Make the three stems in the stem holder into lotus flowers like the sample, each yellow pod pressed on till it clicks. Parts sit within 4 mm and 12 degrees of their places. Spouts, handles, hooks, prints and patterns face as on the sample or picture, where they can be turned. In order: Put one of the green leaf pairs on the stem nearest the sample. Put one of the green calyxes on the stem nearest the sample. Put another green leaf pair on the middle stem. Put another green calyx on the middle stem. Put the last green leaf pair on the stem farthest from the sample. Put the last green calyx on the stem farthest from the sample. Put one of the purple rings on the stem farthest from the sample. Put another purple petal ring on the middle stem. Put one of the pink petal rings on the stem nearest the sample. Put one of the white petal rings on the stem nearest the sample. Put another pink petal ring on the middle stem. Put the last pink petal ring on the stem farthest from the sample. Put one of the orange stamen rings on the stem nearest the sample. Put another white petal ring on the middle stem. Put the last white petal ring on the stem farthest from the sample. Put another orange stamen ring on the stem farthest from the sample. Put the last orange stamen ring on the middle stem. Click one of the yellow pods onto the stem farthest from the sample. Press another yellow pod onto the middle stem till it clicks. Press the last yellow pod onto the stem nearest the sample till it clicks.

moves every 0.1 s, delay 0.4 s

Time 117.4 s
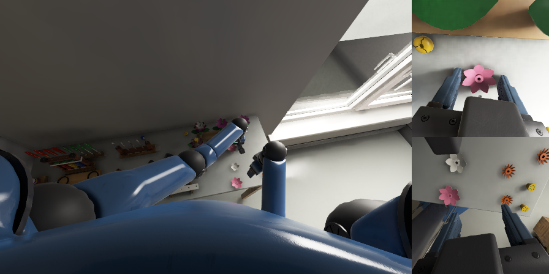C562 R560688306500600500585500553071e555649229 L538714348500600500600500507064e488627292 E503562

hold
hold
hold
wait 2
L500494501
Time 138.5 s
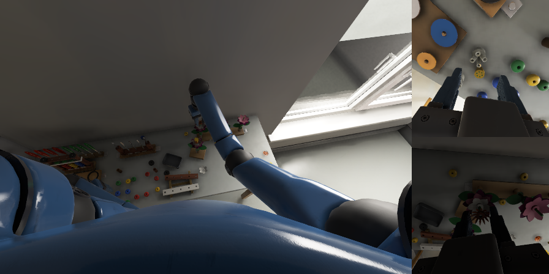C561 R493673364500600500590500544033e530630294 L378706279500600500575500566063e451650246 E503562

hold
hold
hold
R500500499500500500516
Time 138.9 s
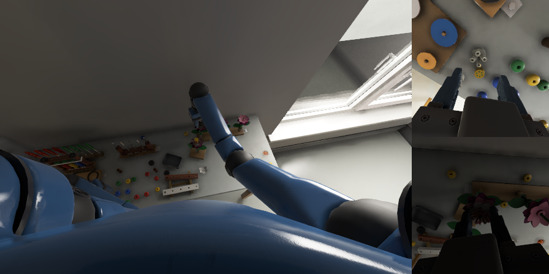C561 R493678364500600500590500544033e530630294 L378706279500600500575500566063e451650246 E503562

hold
hold
hold
hold
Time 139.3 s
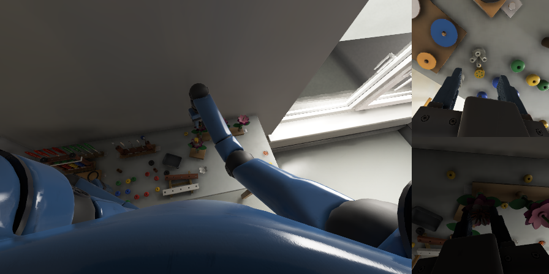C561 R493679364500600500590500544033e530630294 L378706279500600500575500566063e451650246 E503562

hold
R501498500
R503489498500502500500
R504479495501506500500
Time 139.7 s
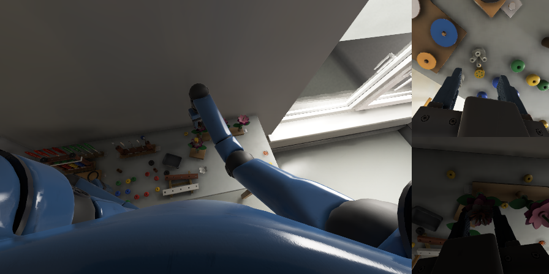C561 R493679364500600500590500544049e530630294 L378706279500600500575500566063e451650246 E503562

R507476485502511501500
R509478475502515502500
R508486475503514502500
R505493479504511502500
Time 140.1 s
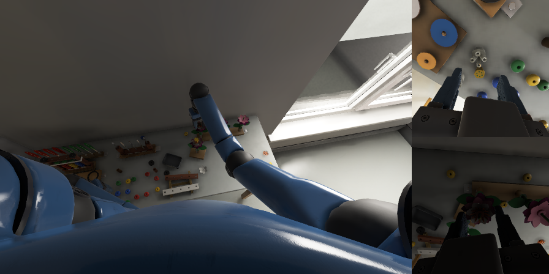C562 R494675363500600500591500542049e530631293 L378706279500600500575500566063e451650246 E503562

R503497481504510503500
R503498481504510503500
R504501474504513502500
R505504465504517502500
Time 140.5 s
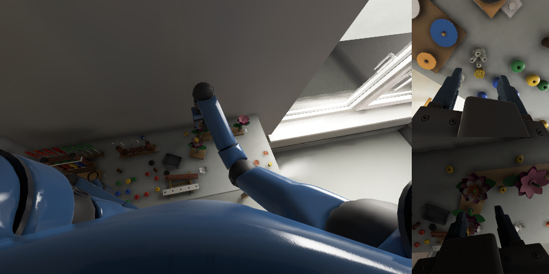C561 R497668355498600505597501525049e533636286 L378706279500600500575500566063e451650246 E503562

R505509462502518501500
R504514463500518500500
R503520466499519499500
R501524469498519498500
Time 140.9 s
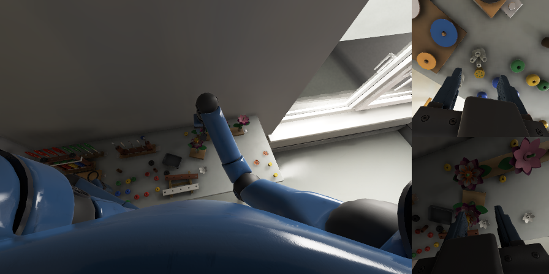C562 R498667345495599512600504508049e538642275 L378706279500600500575500566063e451650246 E503562

R499528473500519498500
R498532476502518499500
R497534481503518500500
R496535485503519500500
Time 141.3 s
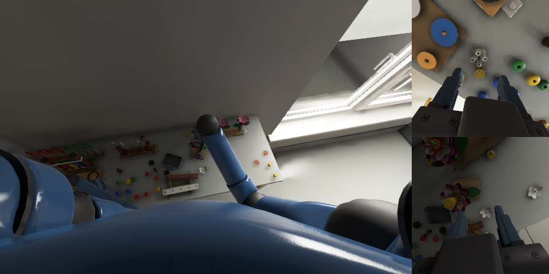C561 R500673329498599515598505479049e543648261 L378706279500600500575500566063e451650247 E503562

R496536489503518499500
R495536493502517499500
R495531496502515499500
R496523498502512499500
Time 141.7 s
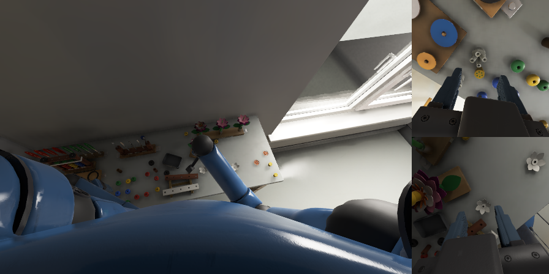C561 R499689318505598517586504449049e550650250 L378706279500600500575500566063e451650246 E503562

R497512499
hold
hold
R501500500500500500500
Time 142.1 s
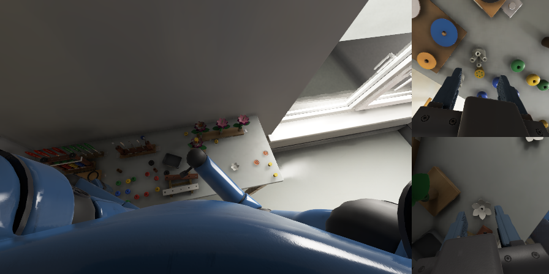C561 R498703315511598518572504431049e549650250 L378706279500600500575500566063e451650246 E503562

R500502500
R500511500
R500520499500501500500
R500518499
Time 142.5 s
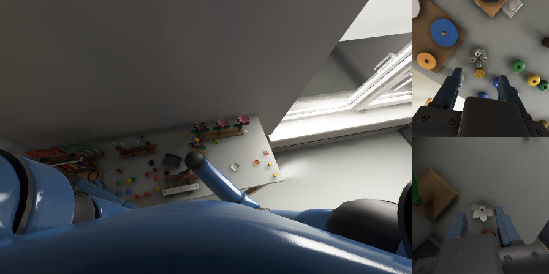C561 R497706315513597518569505427049e549650250 L378706279500600500575500566063e451650246 E503562

R500511500
hold
R500501500
hold
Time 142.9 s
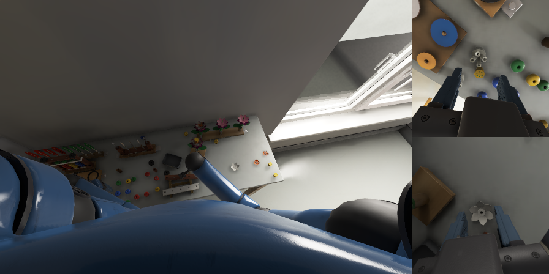C561 R497712315513597518568504427049e549650250 L378706279500600500575500566063e451650246 E503562

hold
R500500500500500500488
hold
hold
R500499500
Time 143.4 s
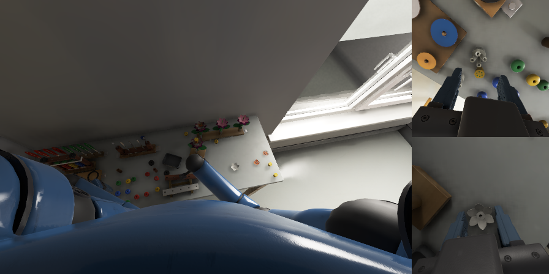C561 R497714315513597518568505427049e548650250 L378706279500600500575500566063e451650246 E503562

R501498500
R501490500500499500500
R502479500500498500500
R506468503500495500500
R510461507499493499500
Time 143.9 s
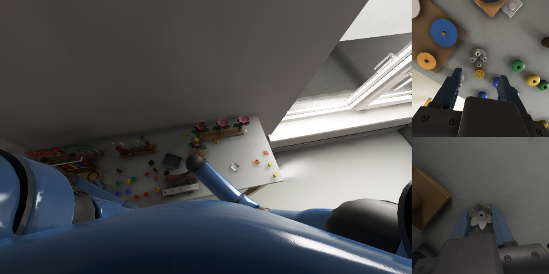C561 R497714315513597518568505427037e548650250 L378706279500600500575500566063e451650246 E503562

R514458513499492499500
R517459520499491499500
R519463526499491499500
R520467530500492499500
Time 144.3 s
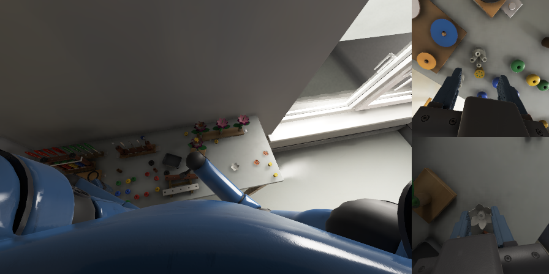C561 R498705315512597519571505430037e550650249 L378706279500600500575500566063e451650246 E503562

R521471534500492499500
R521475537500492499500
R520479539500492499500
R519483541499491499500
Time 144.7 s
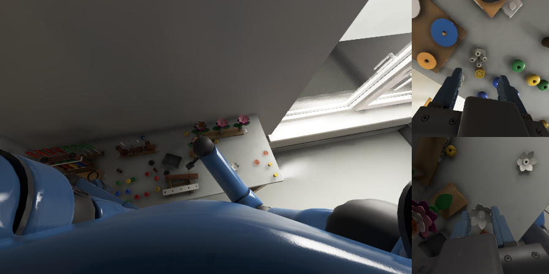C561 R506685326510598519581503441037e548649255 L378706279500600500575500566063e451650246 E503562

R517486544500491499500
R515489545500492498500
R512494543500492499500
R508497540500493499500
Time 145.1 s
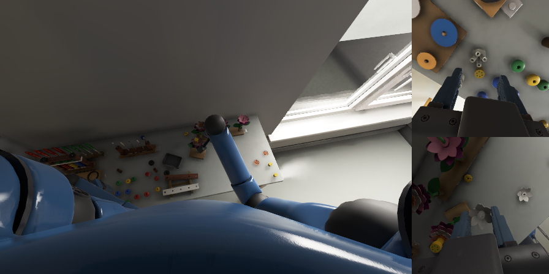C561 R515675342508598520588502452037e545646267 L378706279500600500575500566063e451650246 E503562

R504500531501494499500
R502501520501496500500
R500501509
hold
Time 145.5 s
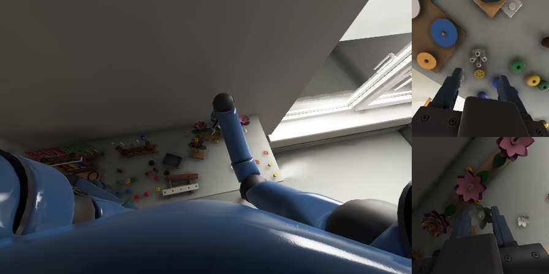C561 R521671360507598520593501462037e543642278 L378706279500600500575500566063e451650246 E503562

hold
hold
hold
R499500500501499502500
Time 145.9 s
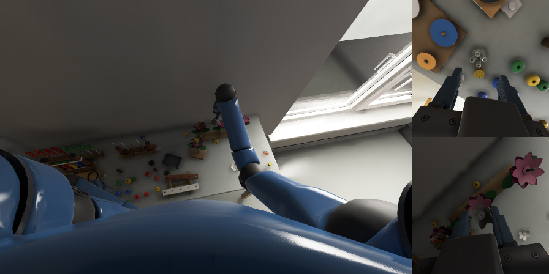C562 R522671370507598521595500468037e542639285 L378706279500600500575500566063e451650246 E503562

R498501499502499504500
R499503498
R499504498501500502500
R500506500
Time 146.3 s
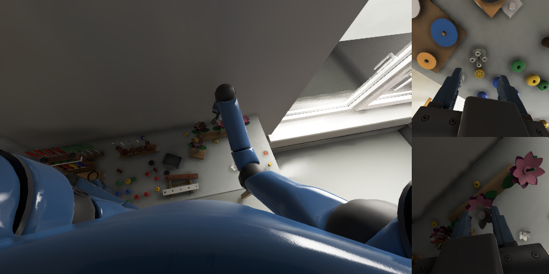C561 R522671370507598521595500468037e542639285 L378706279500600500575500566063e451650246 E503562

R501509502500500500500
R500515501
R500518500
R500512499
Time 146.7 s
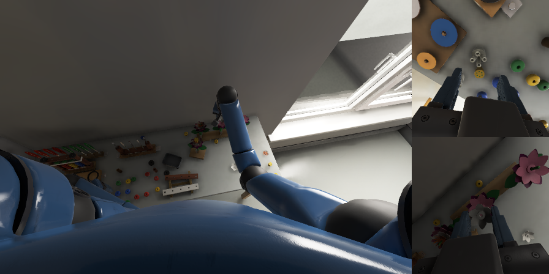C561 R521672369502597523595505469037e543640283 L378706279500600500575500566063e451650246 E503562

R500503499
hold
hold
hold
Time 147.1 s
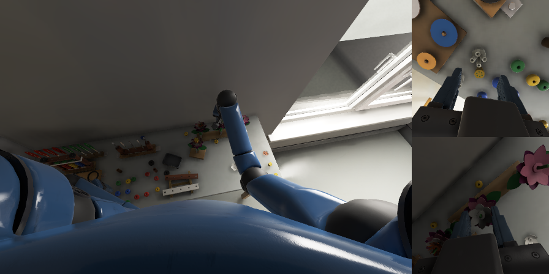C562 R522679370502597523595505469037e544641282 L378706279500600500575500566063e451650246 E503562

R500499501499499497500
R501499502498498495500
R501499502
R500499501499500499500
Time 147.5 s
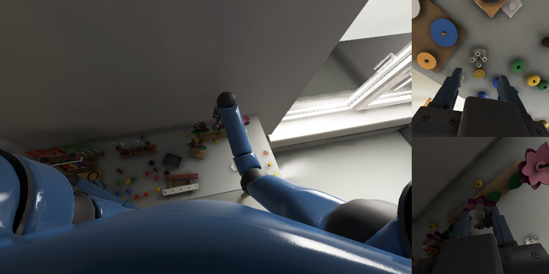C561 R521680370502597523595505469037e544641282 L378706279500600500575500566063e451650246 E503562

hold
hold
R501500499500500500512
hold
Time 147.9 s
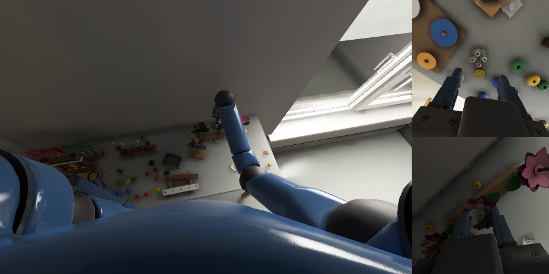C561 R522679370506598521596500471037e543640284 L378706279500600500575500566063e451650246 E503562

R500500500
hold
R500498500
R501489498
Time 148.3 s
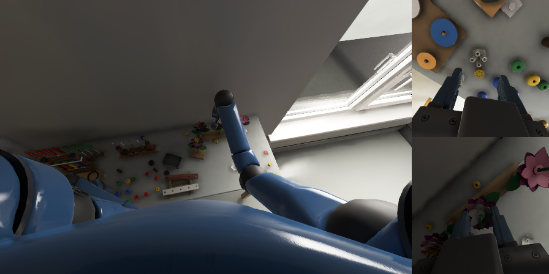C561 R522679370506598521596500471041e543640284 L378706279500600500575500566063e451650246 E503562

R503480493499500500500
R508486476497499501500
R514498460496499501500
R517511453495500501500
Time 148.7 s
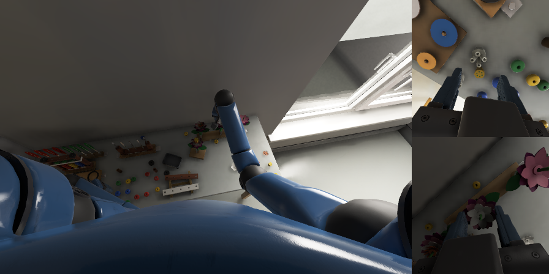C562 R522677370506598521596500471049e543640284 L378706279500600500575500566063e451650246 E503562

R517521452495500502500
R517528454494499502500
R516531456494499501500
R515533458495500501500
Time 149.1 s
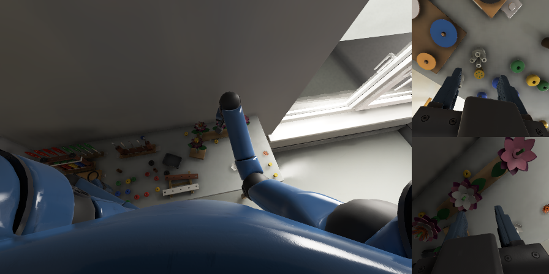C562 R527676355505599516596500471049e547644274 L378706279500600500575500566063e451650246 E503562

R514535460495500501500
R513535463495500501500
R511533467495500502500
R509527476
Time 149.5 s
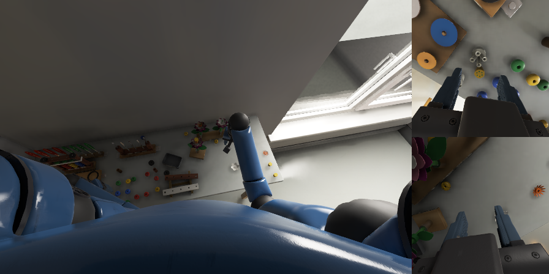C561 R535689335502600508596500472049e553649256 L378706279500600500575500566063e451650246 E503562

R506519484498500500500
R502509492
hold
R500500500
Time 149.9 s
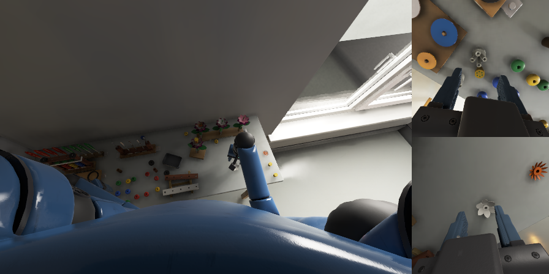C561 R539702322500600501596500472049e556650245 L378706279500600500575500566063e451650246 E503562

hold
R500502500
R500511500500499501500
R500520500
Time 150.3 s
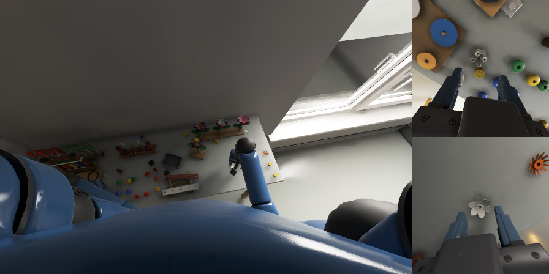C561 R541706319500600500596500472049e557650241 L378706279500600500575500566063e451650246 E503562

R500518500
R500511500
R500505500
hold
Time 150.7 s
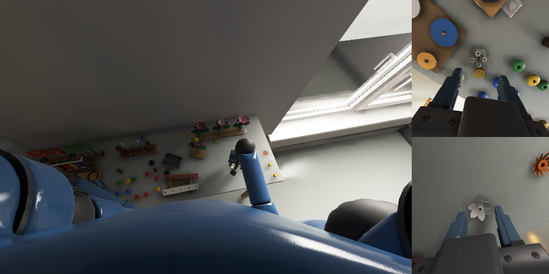C561 R541710319500600500596500473049e557650241 L378706279500600500575500566063e451650246 E503562

hold
R500499500500500500488
hold
hold
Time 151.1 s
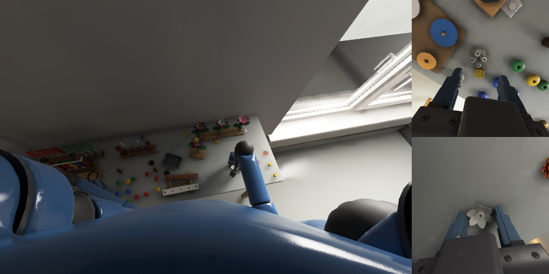C561 R541714319500600500596500473049e557650241 L378706279500600500575500566063e451650246 E503562

R500500500
hold
hold
hold
hold
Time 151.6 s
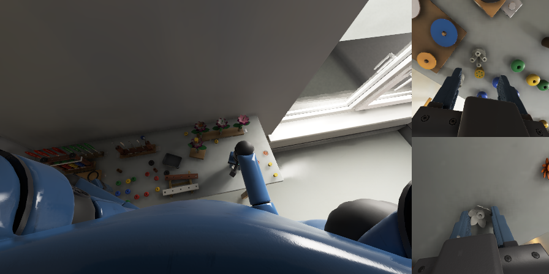C561 R540714319500600500596500473037e557650241 L378706279500600500575500566063e451650246 E503562

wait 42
R500498500
R500490501
R501479504
R502469513500501500500
R504463522
R506462529
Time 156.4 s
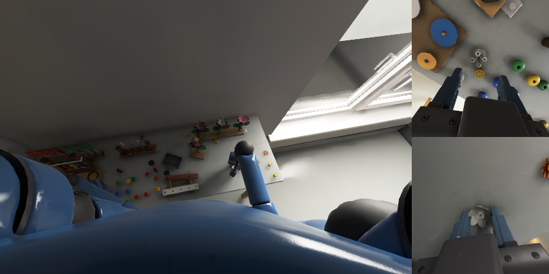C561 R540714319500600500596500473037e557650241 L378706279500600500575500566063e451650246 E503562

R506464534499501500500
R507467538
R508469540
R508472541500501499500
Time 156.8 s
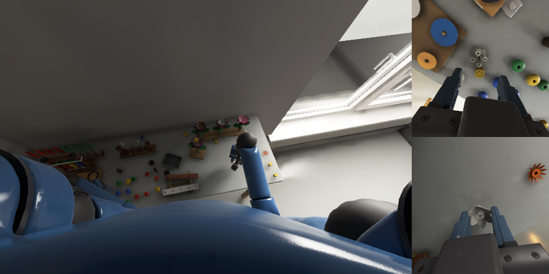C561 R541701325500600500596501472037e556650247 L378706279500600500575500566063e451650246 E503562

R508474543
R509477544501501500500
R509479545
R508483543
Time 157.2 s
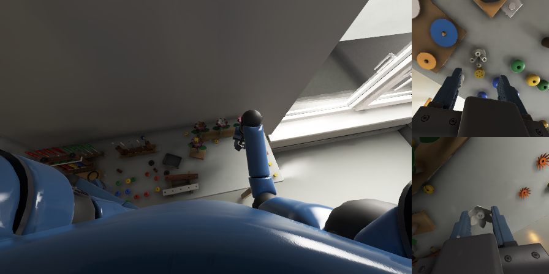C562 R544686341499600499596500471037e554648265 L378706279500600500575500566063e451650246 E503562

R508487540500501500500
R506492531
R504496521
R502499510
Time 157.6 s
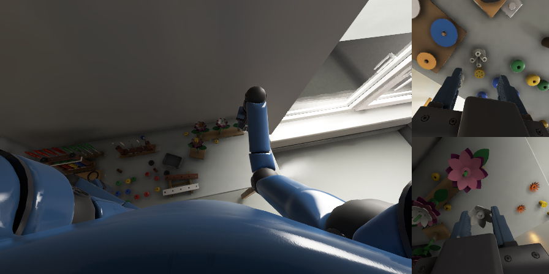C561 R548675361500600500595500470037e553640285 L378706279500600500575500566063e451650246 E503562

hold
hold
R500503499
R500507498
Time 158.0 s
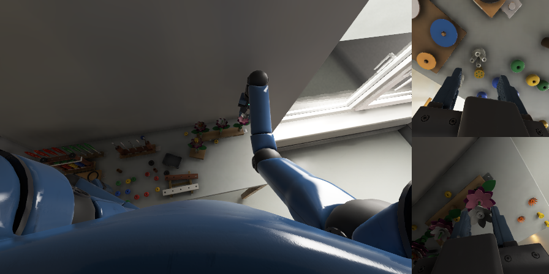C562 R550672375500600499595500469037e554632298 L378706279500600500575500566063e451650246 E503562

R500509499
R501509501
R501514501
R500518500
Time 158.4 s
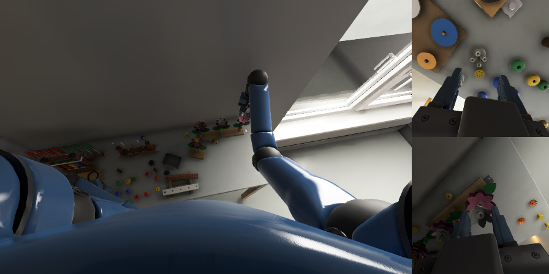C561 R551673376500600500595500469037e554632298 L378706279500600500575500566063e451650246 E503562

R500513498
hold
R500500500
hold
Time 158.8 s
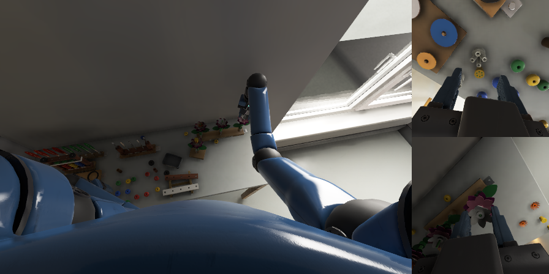C561 R551677376500600500595500469037e554632297 L378706279500600500575500566063e451650246 E503562

hold
R500499500500501500511
hold
hold
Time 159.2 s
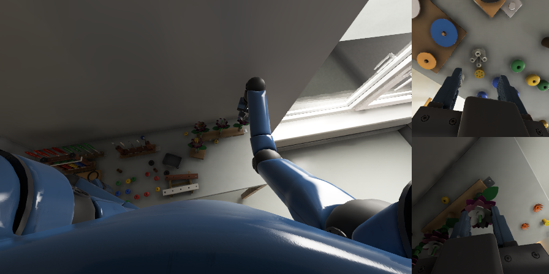C561 R551681376500600500595500469037e554633297 L378706279500600500575500566063e451650246 E503562

hold
R500498500
R501490499
R504482496501499500500
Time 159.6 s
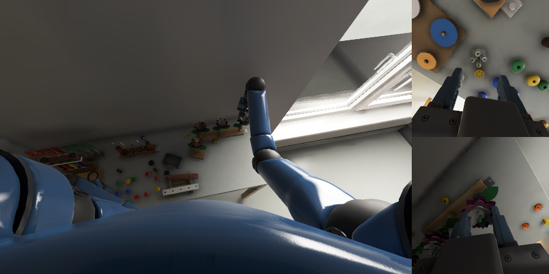C561 R551680376500600500595500468044e554633297 L378706279500600500575500566063e451650246 E503562

R511476488
R520477479501498500500
R526493472501498500500
R530511469500498500500
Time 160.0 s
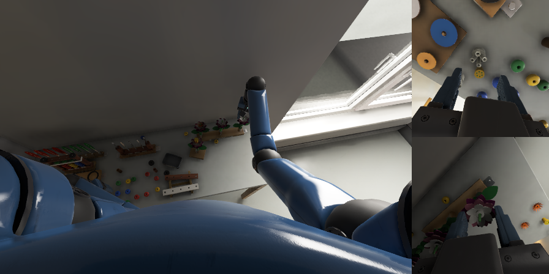C562 R551677375500600500595500469048e554633296 L378706279500600500575500566063e451650246 E503562

R529523469499498500500
R527528471498498500500
R525532474498498499500
R524534475499498499500
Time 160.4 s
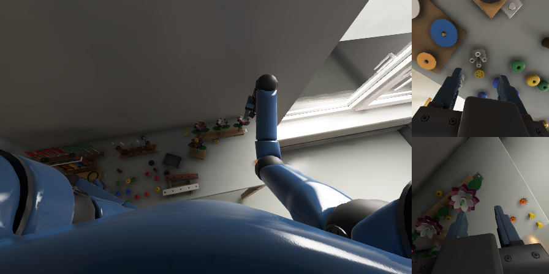C561 R559671367500600502596501471048e557637290 L378706279500600500575500566063e451650246 E503562

R522535475500498500500
R521535477500498500500
R520533479
R518530481500499500500
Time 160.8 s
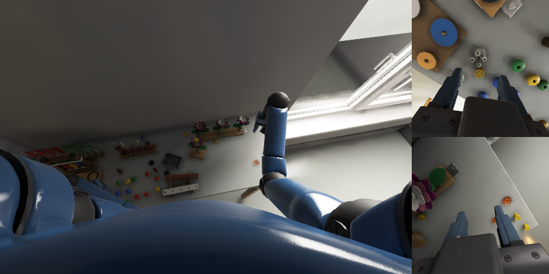C561 R571683355500600500597500474048e561643278 L378706279500600500575500566063e451650246 E503562

R513524486
R508516491500499499500
R504507496
R501502499
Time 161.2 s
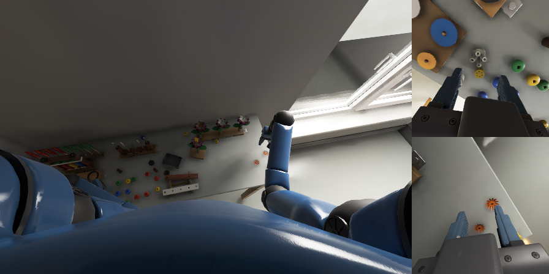C561 R581698345500600500597500476048e562647268 L378706279500600500575500566063e451650246 E503562

hold
hold
R500511500500500500493
R500521500
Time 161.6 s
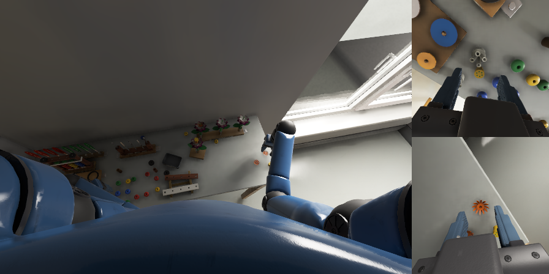C561 R586706340500600500598500478048e562648264 L378706279500600500575500566063e451650246 E503562

R500518500
R500511500
R500505500
hold
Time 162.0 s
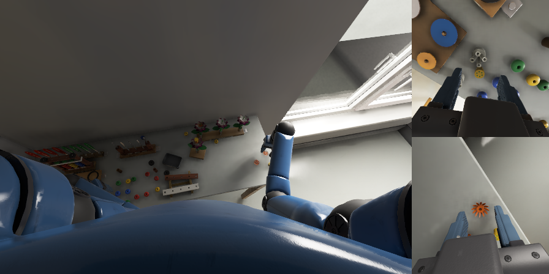C561 R586711340500600500598500478048e562648264 L378706279500600500575500566063e451650246 E503562

hold
hold
hold
R500500500500500501490
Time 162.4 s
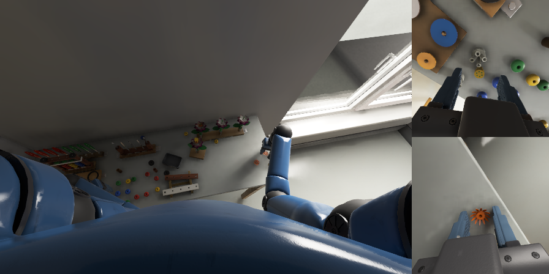C561 R586714340500600500598500478041e562648264 L378706279500600500575500566063e451650246 E503562

hold
hold
hold
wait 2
R499494501
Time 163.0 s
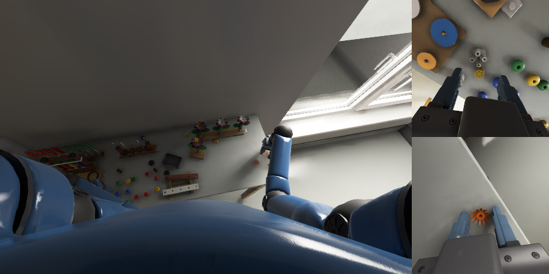C561 R586714340499600500598501478037e562648264 L378706279500600500575500566063e451650246 E503562

R498483503500499500500
R493472508500498500500
R485463515500497500500
R479459521500497500500
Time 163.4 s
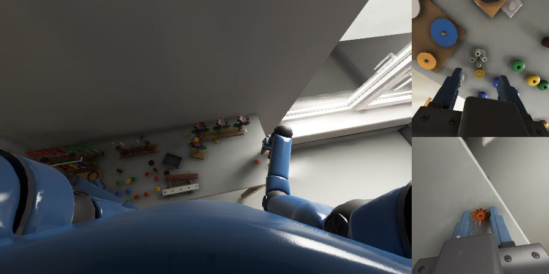C561 R586714340499600500598501478033e562648264 L378706279500600500575500566063e451650246 E503562

R476459524500496500500
R475461527500496500500
R474463528500496500500
R472466530500496500500
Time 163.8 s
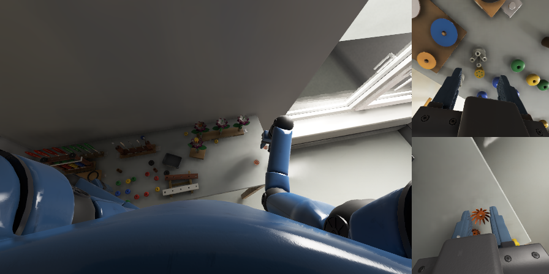C561 R579698346500600500598500482033e562647269 L378706279500600500575500566063e451650246 E503562

R470469531500496500500
R469473532500497501500
R469479532500497501500
R473486528500497500500
